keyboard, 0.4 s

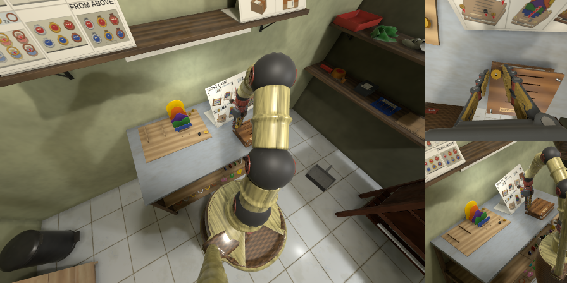R 169 789 632, 0 100 1, 77 0 63, 33. Base. Camera 870, 0 85 53, 100 0 0

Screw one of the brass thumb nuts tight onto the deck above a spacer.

> q13
